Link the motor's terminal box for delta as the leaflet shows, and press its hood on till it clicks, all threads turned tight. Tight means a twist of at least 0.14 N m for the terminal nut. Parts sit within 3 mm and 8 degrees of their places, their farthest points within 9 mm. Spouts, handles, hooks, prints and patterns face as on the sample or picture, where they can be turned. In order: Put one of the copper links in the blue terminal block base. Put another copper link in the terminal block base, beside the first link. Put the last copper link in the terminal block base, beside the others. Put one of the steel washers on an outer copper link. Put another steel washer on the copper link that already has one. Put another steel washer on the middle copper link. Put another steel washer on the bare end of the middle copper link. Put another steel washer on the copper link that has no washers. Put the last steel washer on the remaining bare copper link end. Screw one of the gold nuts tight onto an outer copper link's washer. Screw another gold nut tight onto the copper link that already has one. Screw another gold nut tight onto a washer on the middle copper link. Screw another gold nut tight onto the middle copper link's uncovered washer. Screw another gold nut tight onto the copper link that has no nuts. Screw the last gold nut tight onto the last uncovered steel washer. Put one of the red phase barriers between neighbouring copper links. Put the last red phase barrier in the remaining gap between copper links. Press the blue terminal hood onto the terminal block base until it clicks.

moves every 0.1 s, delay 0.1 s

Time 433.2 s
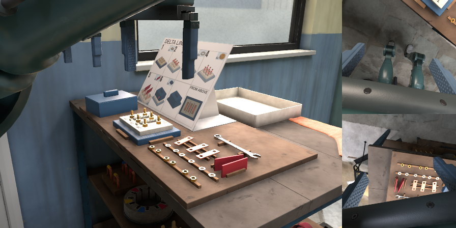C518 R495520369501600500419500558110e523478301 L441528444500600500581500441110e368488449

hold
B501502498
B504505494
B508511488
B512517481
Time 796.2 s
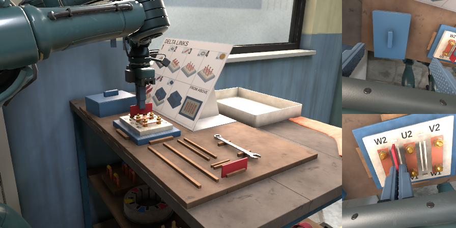C518 R476567474500600500554500416002e487498401 L452525526500600500553500415110e380492521

hold
hold
R501500499
R501502499
R501504499
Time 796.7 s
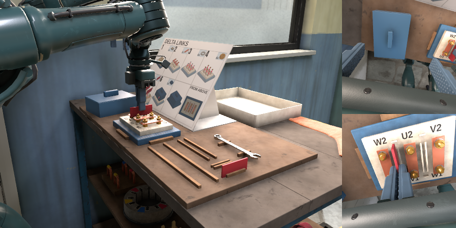C518 R476568474500600500554500416002e487499401 L452525526500600500553500415110e380492521

R500505500
R500505500
R500506500
R500506500
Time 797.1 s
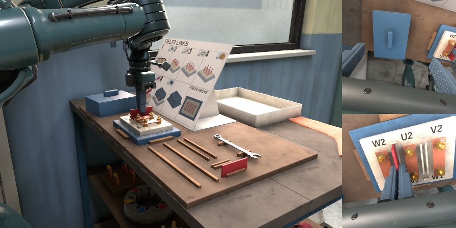C518 R476570474500600500554500416002e488500401 L452525526500600500553500415110e380492521

R500507500
R500508500
R500510500500500499500
hold
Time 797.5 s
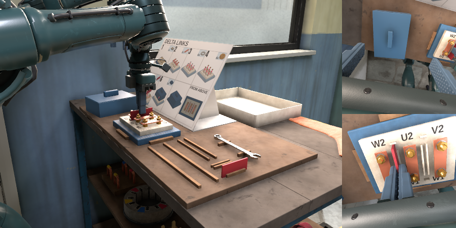C518 R476571474500600500554500416002e487500401 L451525526500600500553500415110e380492521

hold
R500506500
R500502500500500499510
R500501500
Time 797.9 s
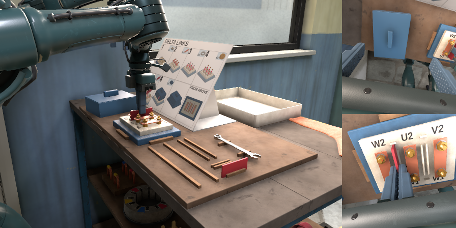C518 R476571474500600500554500416006e487500402 L452525526500600500553500415110e380493521

R500500500
hold
R500498500
R500495500
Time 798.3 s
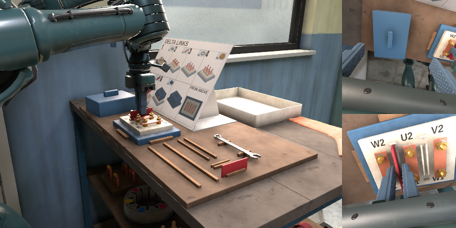C518 R476571474501600500554499416012e487500401 L452525526500600500553500415110e380492521

R501490499500500500505
R505486494
R510486488
R519491477
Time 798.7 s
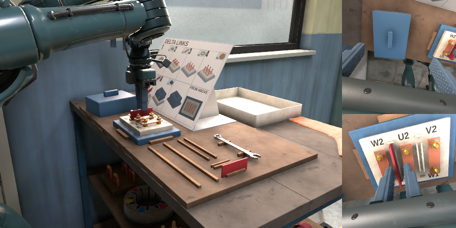C518 R478566471501600500554499416017e489497399 L452525526500600500553500415110e380492521

R527496467500500501500
R533499461
R534501459
R535502458
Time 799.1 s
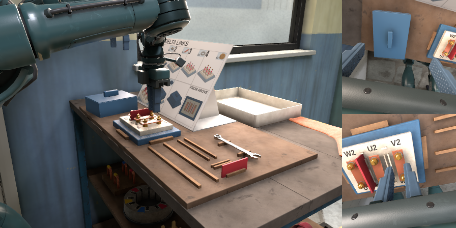C518 R491565457500600500554500416017e499495383 L452525526500600500553500415110e380492521

R535503458
R535503458
R534502458e510497460
R534502459
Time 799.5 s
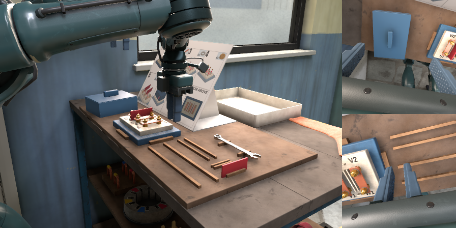C518 R506566439500600500554500416017e505494366 L452525526500600500553500415110e380492521

R535502458
R535503458499501500500
R535503458
R534502459
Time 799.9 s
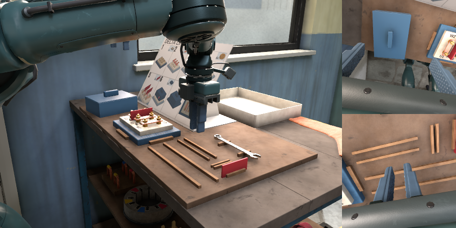C518 R519567424500600500553500415017e507495353 L452525526500600500553500415110e380492521

R533503459
R530503463
R526505468
R520507476
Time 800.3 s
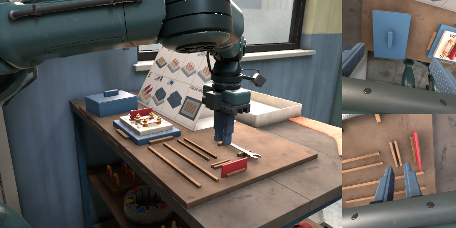C518 R534568406500600500553500415017e507498338 L452525526500600500553500415110e380492521

R514510484
R507510493e500501499
R502509498
R500505500
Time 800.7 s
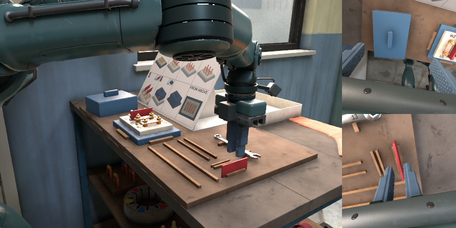C518 R537572402500600500553500415017e507499336 L452525526500600500553500415110e380492521

hold
hold
R500504501
R500509500
R500513500500499500500
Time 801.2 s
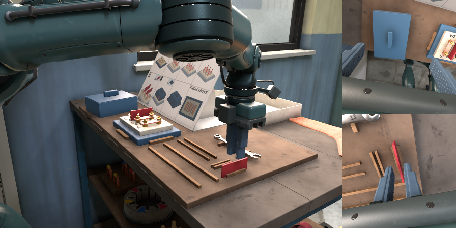C518 R537574402500600500553500415017e507500336 L452525526500600500553500415110e380492521

R500514500
R500511500
R500507500
R500503500
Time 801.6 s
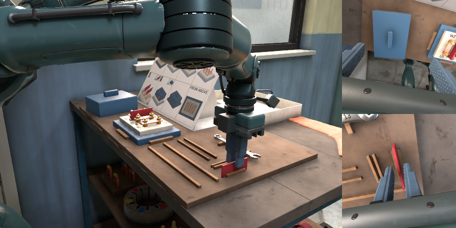C518 R537578402500600500554500416017e507502337 L452525526500600500553500415110e380492521

hold
hold
R500500500500500500482
hold
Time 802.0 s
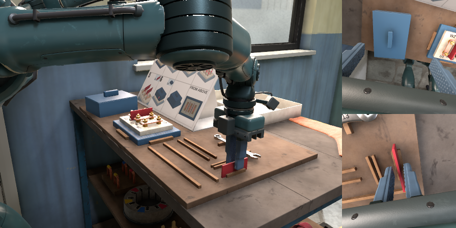C518 R537579402500600500554500416017e507502337 L452525526500600500553500415110e380492521

hold
hold
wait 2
R500498500
R500493500
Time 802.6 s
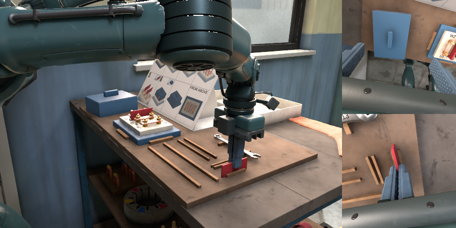C518 R537579402500600500554500416002e507502337 L452525526500600500553500415110e380492521

R500484500
R500474500
R497466504
R492462510
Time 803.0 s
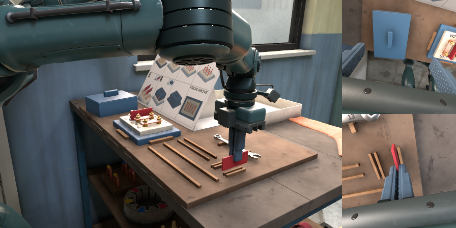C518 R537571402501600500554500416002e507498336 L452525526500600500553500415110e380492521

R483468520
R473479531
R466490539e501489527
R464496542e501491532
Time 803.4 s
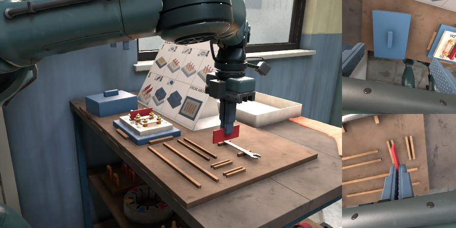C518 R529560412501600500554499416002e507493343 L452525526500600500553500415110e380492521

R464499542e500494534
R464501543e499497537
R464501543e497498538
R463500542e495498539
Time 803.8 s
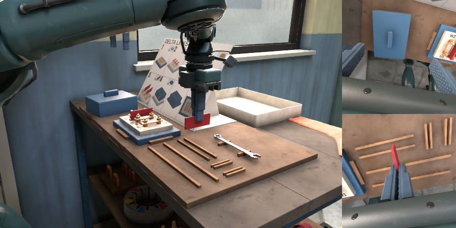C518 R513559429501600499554499416002e506491358 L452525526500600500553500415110e380492521

R463500542e492497540
R464499541
R465500542501500500500
R465500541
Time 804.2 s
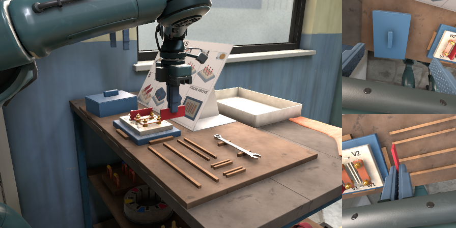C518 R499559445500600499554499416002e503490371 L452525526500600500553500415110e380492521

R467503538
R472506533
R480511524
R488517513
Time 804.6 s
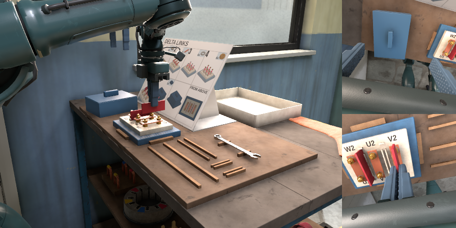C518 R484561462500600500554500416002e495493390 L452525526500600500553500415110e380492521

R495519505
R500514501
R500508500
R500503500
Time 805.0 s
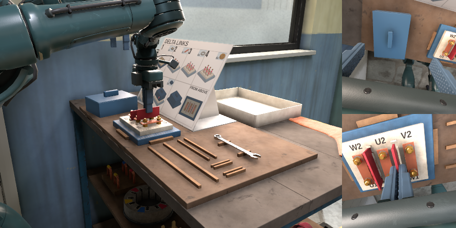C518 R482567464500600500554500416002e494496392 L452525526500600500553500415110e380492521

hold
hold
hold
R500501500
R500502500
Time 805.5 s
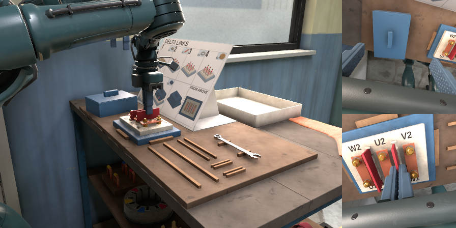C518 R482568464500600500554500416002e494496392 L452525526500600500553500415110e380492521

R500504500
R500505500
R500505499
R500505499
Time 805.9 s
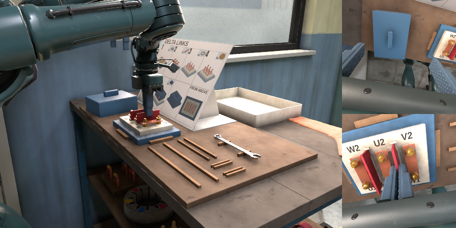C518 R482570464500600500554500416002e494497392 L452525526500600500553500415110e380492521

R500506500
R500507500
R500508500
R500510500
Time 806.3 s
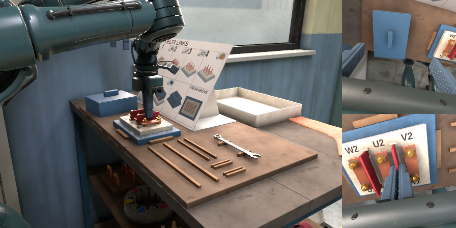C518 R482571464500600500554500416002e494498392 L451525526500600500553500415110e380492521

hold
hold
R500506500 L499506501500500500460
R500501500500500500510 L497512501500499500460
L494522501500498500460
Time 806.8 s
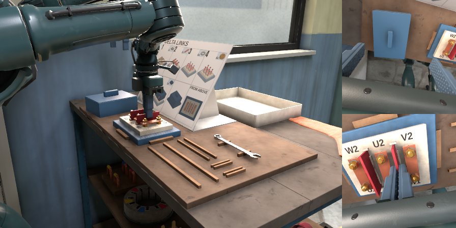C518 R482571464500600500554500416002e494498392 L451527526500600500553500415105e379494521

R500500500 L491531501500497500460
R500494500 L487542501500495500460
R500489500 L485548501500495500460
R500485500500496500500 L485547500499495500463
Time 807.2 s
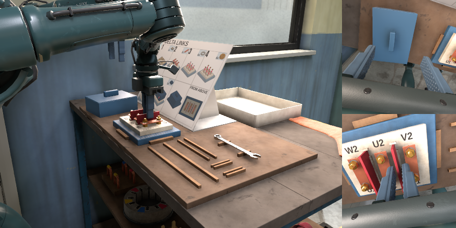C518 R482569464500600500554500416012e494497392 L447541526500600501558500418069e372501523

R500483500500491500500 L487542500499496500500
R500484500500486500500 L490536500500496500500
R500487500500483500500 L493528500
R500488500500481500500 L496519500500498500500
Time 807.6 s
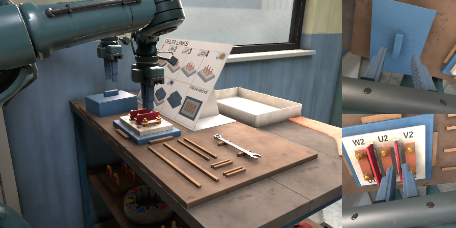C518 R482563464500600500566500425012e494494391 L442558526500600500563500422036e367506523

R500488500500481500500 L499512500
R501488498500481500500 L500505500
R502489498500481500500
R501489497500480500500
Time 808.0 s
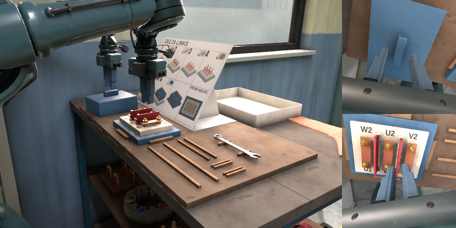C518 R482558464500600500584500446012e495493390 L441563526500600500563500423036e366507523

R501489496500481500500
R502490495500481500500
R502490494500481500500
R502491493500481500500
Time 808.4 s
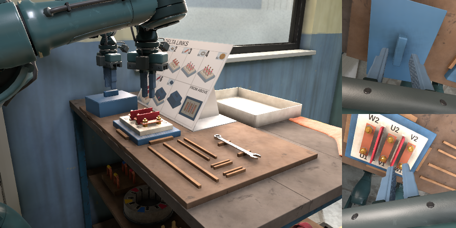C518 R483553462500600500596500472012e496491387 L441563526500600500563500423036e366507523

R502491493500481500500
R503491492500481500500
R503491492499481500500
R503493492499481500500
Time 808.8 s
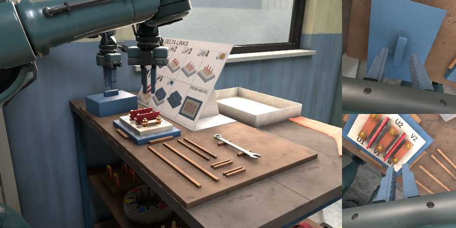C518 R484549459500600501600500499012e497490384 L441562526500600500563500423036e366507523

R503493491500481500500
R503493490500481500500e503494490
R503493490500481500500e502495495 Le501496500
R503494491500481500500
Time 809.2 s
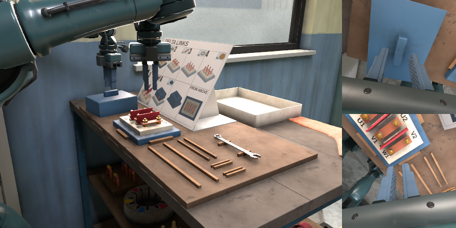C518 R485546455501600500596499527012e499488380 L441563526500600500563500423036e366506523

R504494491500481501500
R504495490500480501500
R503495490500481500500
R503494490500481500500
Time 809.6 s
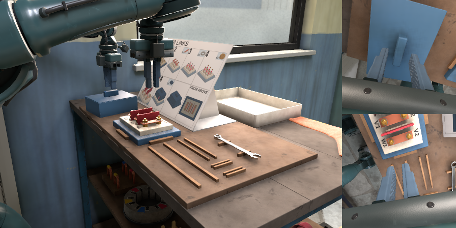C518 R487544451500600500587500550012e500489377 L441562526500600500563500423036e366506523

R503494490500481500500
R504495490500481500500
R504495490500481500500
R503494490499481500500
